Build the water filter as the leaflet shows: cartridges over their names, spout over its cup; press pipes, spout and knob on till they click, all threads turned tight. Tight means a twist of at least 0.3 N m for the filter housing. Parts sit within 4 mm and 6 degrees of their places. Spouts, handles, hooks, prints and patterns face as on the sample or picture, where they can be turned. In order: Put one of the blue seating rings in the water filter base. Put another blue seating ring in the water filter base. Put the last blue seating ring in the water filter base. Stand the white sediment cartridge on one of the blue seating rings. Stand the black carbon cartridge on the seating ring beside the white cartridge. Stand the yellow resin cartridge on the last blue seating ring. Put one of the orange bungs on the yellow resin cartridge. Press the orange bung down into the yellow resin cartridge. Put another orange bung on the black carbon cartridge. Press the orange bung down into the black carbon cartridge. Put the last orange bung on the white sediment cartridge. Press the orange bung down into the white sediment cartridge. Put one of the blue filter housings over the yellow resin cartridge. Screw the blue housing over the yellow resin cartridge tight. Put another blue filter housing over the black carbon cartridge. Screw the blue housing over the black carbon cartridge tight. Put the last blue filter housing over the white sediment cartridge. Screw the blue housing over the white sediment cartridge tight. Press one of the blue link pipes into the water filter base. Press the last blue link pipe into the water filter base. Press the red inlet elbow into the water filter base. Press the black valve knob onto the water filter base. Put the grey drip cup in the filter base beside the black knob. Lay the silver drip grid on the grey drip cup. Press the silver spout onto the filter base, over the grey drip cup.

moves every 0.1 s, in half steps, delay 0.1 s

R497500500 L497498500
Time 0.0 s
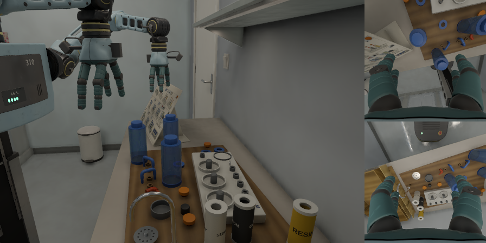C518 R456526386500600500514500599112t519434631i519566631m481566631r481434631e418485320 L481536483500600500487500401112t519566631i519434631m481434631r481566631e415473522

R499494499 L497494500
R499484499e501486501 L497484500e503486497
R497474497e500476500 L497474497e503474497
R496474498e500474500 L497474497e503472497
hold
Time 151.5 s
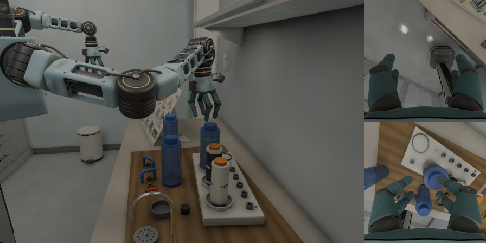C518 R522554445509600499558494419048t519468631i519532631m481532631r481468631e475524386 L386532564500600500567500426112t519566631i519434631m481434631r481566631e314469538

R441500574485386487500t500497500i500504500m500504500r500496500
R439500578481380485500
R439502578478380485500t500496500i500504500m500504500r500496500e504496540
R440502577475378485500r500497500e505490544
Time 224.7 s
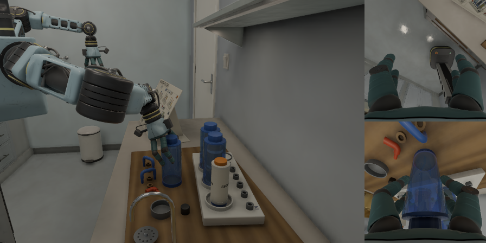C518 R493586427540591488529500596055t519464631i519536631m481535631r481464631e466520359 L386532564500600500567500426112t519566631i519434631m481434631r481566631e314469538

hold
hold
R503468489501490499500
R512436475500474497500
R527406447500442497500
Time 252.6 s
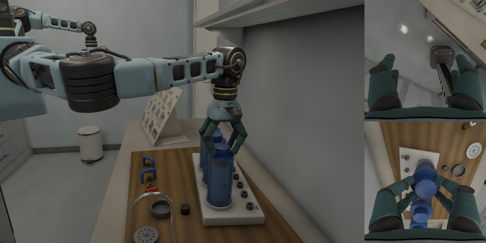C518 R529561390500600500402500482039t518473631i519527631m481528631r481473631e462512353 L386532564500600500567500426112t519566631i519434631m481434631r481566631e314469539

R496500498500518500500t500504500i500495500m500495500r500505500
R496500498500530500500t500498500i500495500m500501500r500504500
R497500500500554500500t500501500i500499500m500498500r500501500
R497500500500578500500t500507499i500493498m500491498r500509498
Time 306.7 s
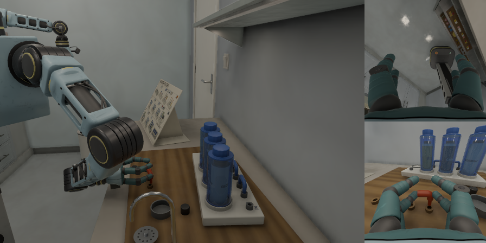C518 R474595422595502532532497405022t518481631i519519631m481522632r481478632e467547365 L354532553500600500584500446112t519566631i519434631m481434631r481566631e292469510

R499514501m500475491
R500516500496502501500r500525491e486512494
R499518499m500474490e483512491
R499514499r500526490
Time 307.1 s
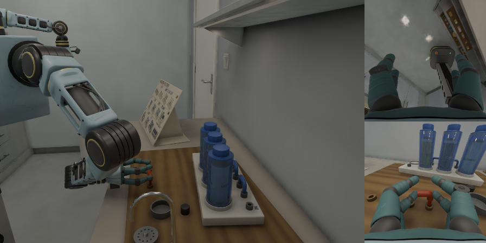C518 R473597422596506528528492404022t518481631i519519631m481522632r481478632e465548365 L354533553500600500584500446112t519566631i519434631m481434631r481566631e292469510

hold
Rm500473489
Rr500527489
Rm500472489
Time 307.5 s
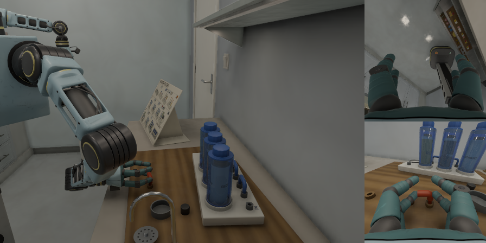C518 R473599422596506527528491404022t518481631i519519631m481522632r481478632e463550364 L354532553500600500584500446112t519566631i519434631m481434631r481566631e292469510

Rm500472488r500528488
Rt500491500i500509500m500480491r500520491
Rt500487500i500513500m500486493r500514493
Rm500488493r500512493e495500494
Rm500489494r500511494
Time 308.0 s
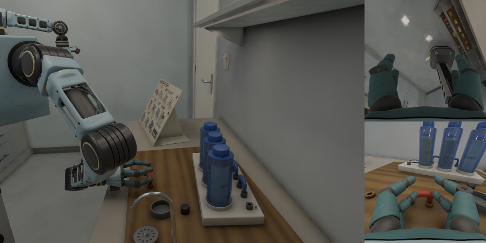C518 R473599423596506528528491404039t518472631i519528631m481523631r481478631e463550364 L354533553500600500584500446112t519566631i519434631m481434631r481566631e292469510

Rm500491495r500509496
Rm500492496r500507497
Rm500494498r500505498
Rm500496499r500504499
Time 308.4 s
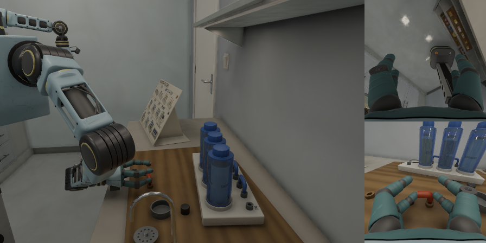C518 R473599422596506528528491404048t518468631i519532631m481523629r481477629e463550364 L354533553500600500584500446112t519566631i519434631m481434631r481566631e292469510

Rm500497499r500502499
Rm500499500r500501500
Rm500500501r500499501
Rm500502501r500498501
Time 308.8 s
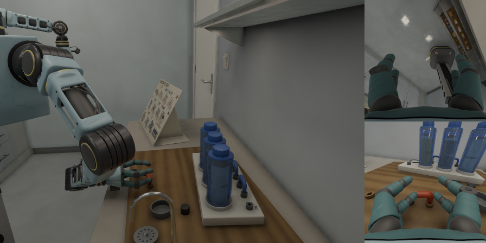C518 R473599422596506528528491404048t518468631i519532631m481524629r481476629e463550364 L354533553500600500584500446112t519566631i519434631m481434631r481566631e292469510

Rm500503501r500497501e493502493
Rm500505501r500495501
Rm500507501r500494501
Rm500506501r500494501
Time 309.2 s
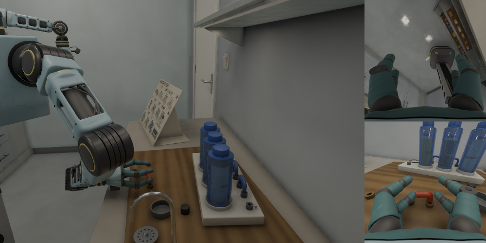C518 R473599423596506528528491404048t518468631i519532631m481527630r481472630e462550363 L354533553500600500584500446112t519566631i519434631m481434631r481566631e292469510

hold
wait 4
R501500499
hold
hold
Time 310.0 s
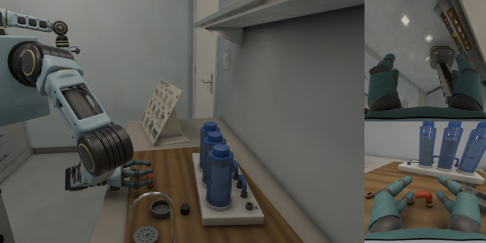C518 R473599422596506528528491404048t518468631i519532631m481532631r481468631e462550363 L354532553500600500584500446112t519566631i519434631m481434631r481566631e292469510

R500500497
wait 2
R485488492e493500490
R476476489e488496481
R479460492e488488475
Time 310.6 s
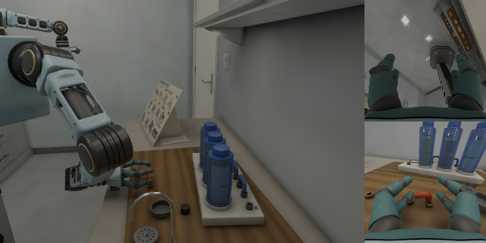C518 R473598422596506528528491404048t518468631i519532631m481532631r481468631e462550362 L354533553500600500584500446112t519566631i519434631m481434631r481566631e292469510

R493452498e495482477
R503462503e499484484
hold
hold
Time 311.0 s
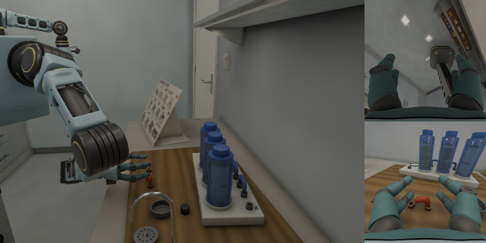C518 R471592422596506528528491404048t518468631i519532631m481532631r481468631e461547359 L354533553500600500584500446112t519566631i519434631m481434631r481566631e292469510

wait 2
R497498497
R497490497e500492500 L499490499e500492500
R499474499e500476500 L499474499e500476500
R499456499e501458499 L499454499e500458500
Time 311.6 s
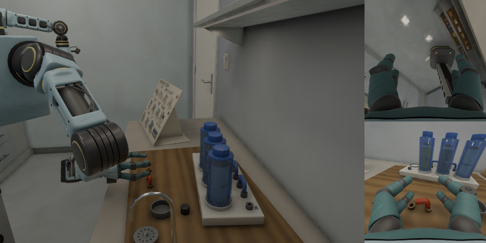C518 R471591422596506528528491404048t518468631i519532631m481532631r481468631e461547358 L354532553500600500584500446112t519566631i519434631m481434631r481566631e292469510

R500438497e503444500 L499438496e501446499
R500434497e504440499 L499432496e501442499
R500436497e503440500 L500436497e501442499
R499440499e501444501 L499440499e500442500
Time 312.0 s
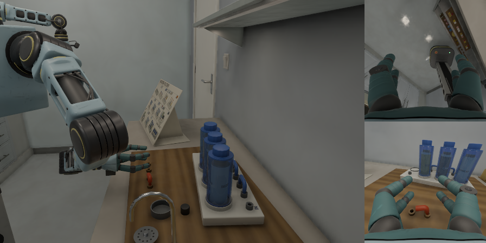C518 R471583422596506528528491404048t518468631i519532631m481532631r481468631e461539358 L354524553500600500584500446112t519566631i519434631m481434631r481566631e291461510

R499444499e499444501 L499444499e501444501
R499450499e496448501 L499450499e500444503
R499464499e494458503 L499464499e500454503
hold
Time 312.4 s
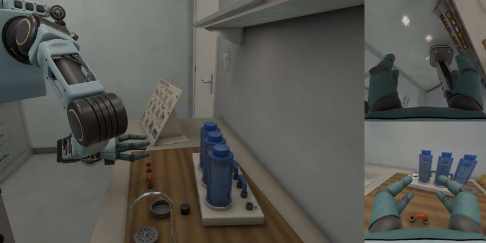C518 R472574422596506527528491404048t518468631i519532631m481532631r481468631e461530358 L354515553500600500584500446112t519566631i519434631m481434631r481566631e292452510

hold
hold
hold
hold
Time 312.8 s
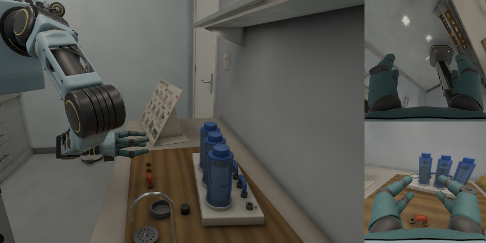C518 R471571422596506528528491404048t518468631i519532631m481532631r481468631e461527358 L354513553500600500584500446112t519566631i519434631m481434631r481566631e292449510

R482502495498514507500t500501500i500498500m500499500r500502500e472522493
R469508496499532517500t500506499i500491499m500491499r500509499e437546488
R480520505504566531500t500503500i500496500m500497500r500504500e380586494
R504532516512592546500t500510498i500486497m500486497r500514497e334610518
R518542516532594561500t500502500i500499500m500499500r500501500e324598524
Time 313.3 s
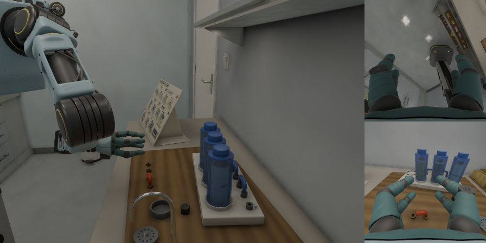C518 R469573422598513513514493401039t518472631i519527631m481527630r481473631e453533357 L355512553500600500584500446112t519566631i519434631m481434631r481566631e292449510

R518546511553580569500t500507499i500489498m500489498r500512498e355564523
R517544506571568571500t500499501i500502501m500502501r500498501e393534514
R518540505579564571500t500505500i500492499m500492499r500508499
R518538505578562570500t500499501i500502501m500503501r500498501
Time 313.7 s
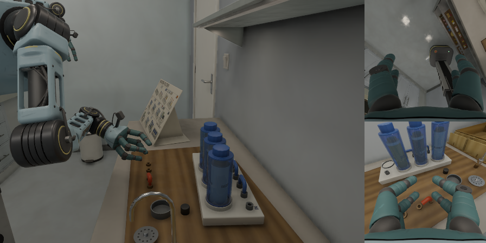C518 R471580424585547476467511406027t518477630i519520630m481520629r481480630e429546361 L354513553500600500584500446112t519566631i519434631m481434631r481566631e292449510

R515536505571560565500t500505499i500493499m500493499r500508499
R511526506557562559500t500499500i500502501m500502501r500498501
R508516506543562553500t500506498i500493498m500493498r500507498
R508510506533564551500t500499501i500504501m500503501r500495501e474538587
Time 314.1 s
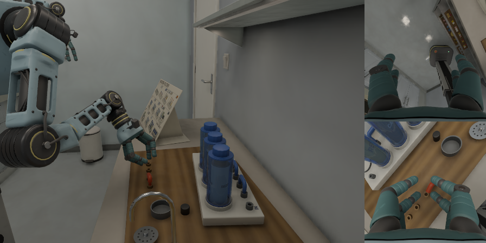C518 R473587424552583478431525433022t518480630i519518630m481518630r481483630e419549365 L354512553500600500584500446112t519566631i519434631m481434631r481566631e292449510

R508510506526562549500t500498501i500502501r500497501
R507524505517552539500t500498502m500504502
R503536503506540527500i500502501m500502501
R501532501498524515500t500501500
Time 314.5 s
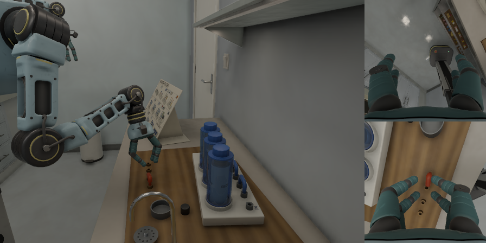C518 R474590426520596480408512464024t518479631i519519631m481520630r481481631e416555378 L354513553500600500584500446112t519566631i519434631m481434631r481566631e292449510

R500520500
hold
R500502497499502499500
hold
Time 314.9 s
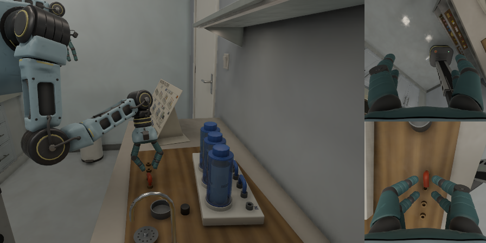C518 R474594426511597478404505474024t518480631i519520631m481520631r481480631e417556383 L354513553500600500584500446112t519566631i519434631m481434631r481566631e291449510

hold
hold
R499524496506498500500
R499546493510496502500
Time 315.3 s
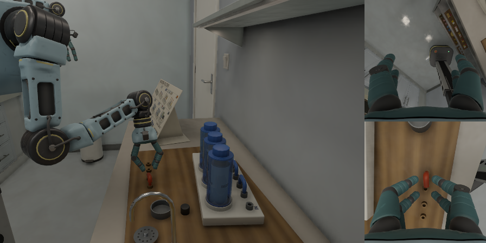C518 R474594426512597477404506474024t518480631i519520631m481520631r481480631e417556383 L354513553500600500584500446112t519566631i519434631m481434631r481566631e291449510

R499558493510496502500e481496488
R500550494e485498495
R500534497
hold
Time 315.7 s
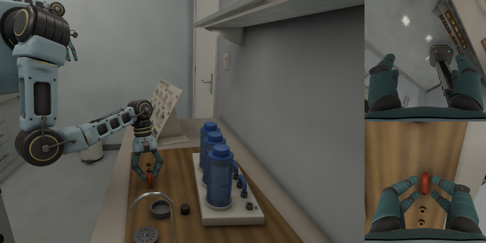C518 R474603425511598482404506473024t518480631i519520631m481520631r481480631e415555381 L354512553500600500584500446112t519566631i519434631m481434631r481566631e291449510

hold
Rt500505500i500495500m500496500r500504500
hold
Rt500505500m500496500r500504500
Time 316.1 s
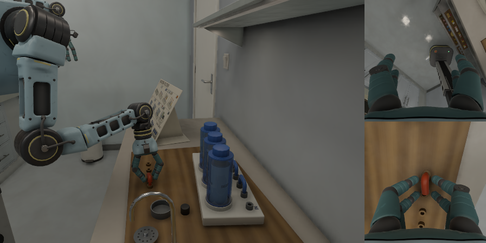C518 R474604425512598482404506473020t518482631i519518631m481519631r481481631e414555381 L354513553500600500584500446112t519566631i519434631m481434631r481566631e291449510

Rt500505500i500495500m500496500r500504500
Rt500505500i500495500m500496500r500504500
Rt500503500i500498500m500496500r500504500
Rt500499500i500500499m500496500r500504500
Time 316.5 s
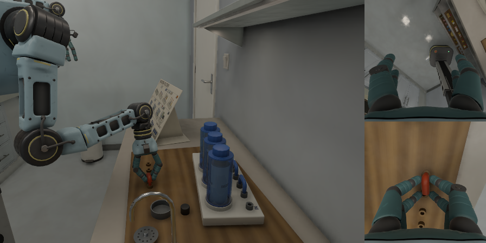C518 R474604425512598482404506473012t518486632i519515632m481514631r481486631e414555381 L354512553500600500584500446112t519566631i519434631m481434631r481566631e291449510

Ri500500499m500496500r500504500
Rm500496500r500504500
Rm500496500r500504500
Rm500496500r500504500
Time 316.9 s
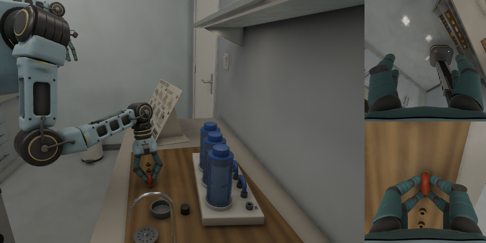C518 R474604425512598482404506473014t518485631i519516631m481510631r481490631e414555381 L354513553500600500584500446112t519566631i519434631m481434631r481566631e291449510

Rm500496500r500504500
Rt500501499m500500501r500502500
Rt500513494i500482492m500484491r500516491
Rt500524488i500466481m500469478r500531478
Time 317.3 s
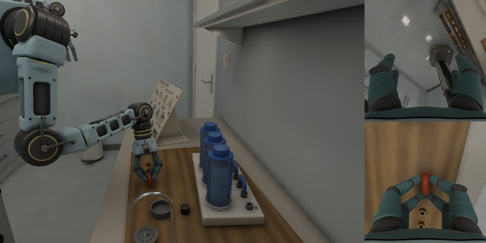C518 R474604425512598482404506473014t518485631i519515631m481508631r481493631e414555381 L354513553500600500584500446112t519566631i519434631m481434631r481566631e291449510

Rt500530481i500458468m500460465r500539465
Rt500528483m500462467r500538467
hold
hold
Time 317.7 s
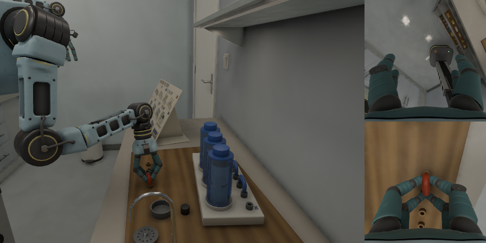C518 R474604425512598482404506473008t518489629i519513630m481505630r481496629e414555381 L354512553500600500584500446112t519566631i519434631m481434631r481566631e291449510

Re519496482
Re553488454
Re588476430
Re612464421
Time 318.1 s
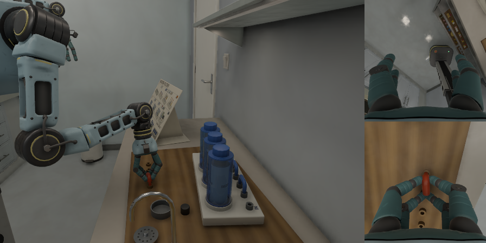C518 R474604426512598482404507473008t518489629i519513630m481505630r481496629e417555379 L354513553500600500584500446112t519566631i519434631m481434631r481566631e291449510

Re623450424
Re628440436
Re632428448
Re633420461
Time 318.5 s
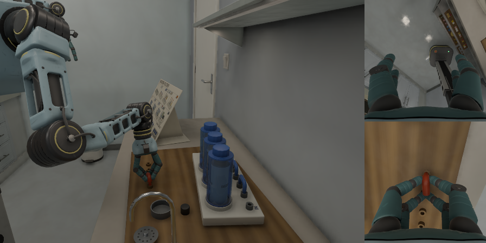C518 R474604426512598482404507473008t518489629i519513630m481505630r481496629e434548367 L354512553500600500584500446112t519566631i519434631m481434631r481566631e292449510

Re631412477
R500500500e626406492
Re619402505
Re608402517
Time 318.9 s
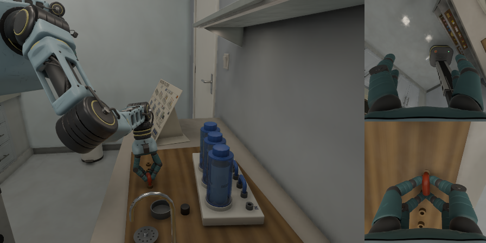C518 R474604426512598482404507472008t518489629i519513630m481505630r481496629e455536362 L354512553500600500584500446112t519566631i519434631m481434631r481566631e292449510

Re594408525
Re580416530
R502498496501500501500e565424532
Re553434530
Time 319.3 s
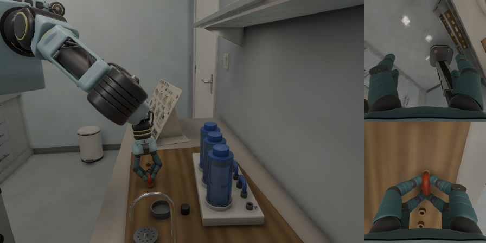C518 R474604426512598482404507472008t518489629i519513630m481505630r481496629e470521365 L354512553500600500584500446112t519566631i519434631m481434631r481566631e292449510

R502482496e540440523
R502454496e528440507
R513428482501524501500e523418490
R536410456504564502500
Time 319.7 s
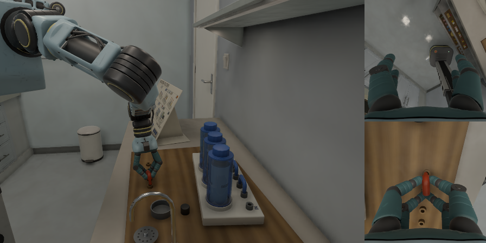C518 R474600425512598482404507473008t518489629i519513630m481505630r481496629e478511369 L355512553500600500584500446112t519566631i519434631m481434631r481566631e291449510

R558410430506602500500
R573418414506624500500
R577424407506632497500
R579424400506632497500t500526484i500458467e465344483
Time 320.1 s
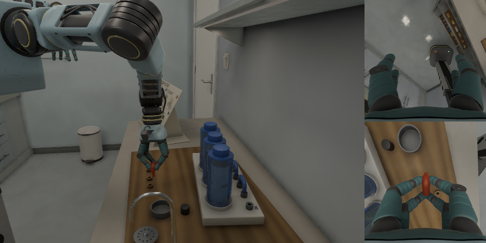C518 R482587415502598481403506524008t518489629i519513630m481505630r481496629e480489365 L354512553500600500584500446112t519566631i519434631m481434631r481566631e291449510

R580422396506632495500e451364480
R581422393505630493500
R581424390503630492500
R579426388503628492500
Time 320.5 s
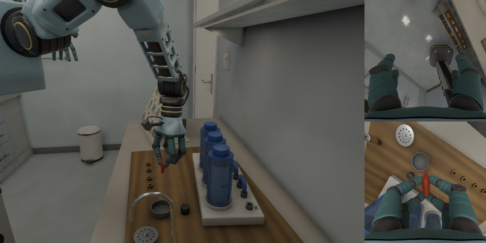C518 R495575399493599486443507582008t518489629i519513630m481505630r481496629e474466362 L355512553500600500584500446112t519566631i519434631m481434631r481566631e291449510

R582432391500628492500
R586436393500628492500
R596444400497630491500
R608452408496630493500
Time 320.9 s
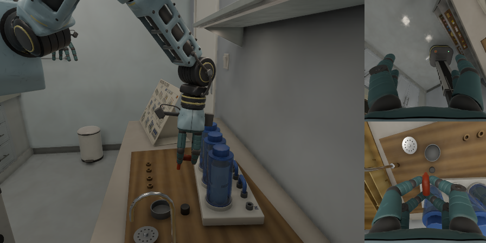C518 R508565381490599494511507599008t518489629i519513630m481505630r481496629e466457359 L354512553500600500584500446112t519566631i519434631m481434631r481566631e291449510

R623470424495630494500e533536513
R639492447493626493500
R648512483492624494500
R648524521492624494500
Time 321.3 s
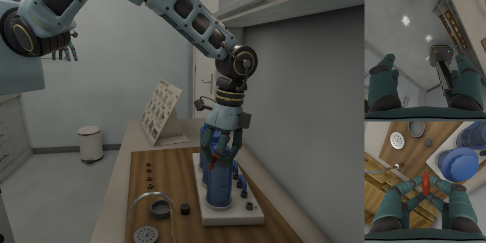C518 R528560370490599498573509568008t518489629i519513630m481505630r481496629e469462359 L354512553500600500584500446112t519566631i519434631m481434631r481566631e291449510

R631532545493618495500
R589548543494596497500
R548558529496568498500
R517548512496538498500
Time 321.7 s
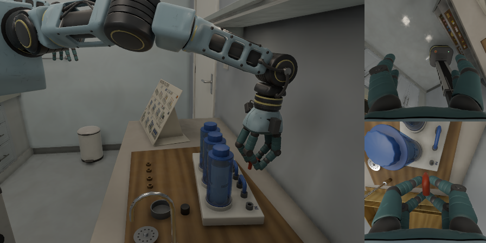C518 R549565376490600500598509515008t518489629i519513630m481505630r481496629e480485365 L355512553500600500584500446112t519566631i519434631m481434631r481566631e291449510

R504528507
hold
hold
hold
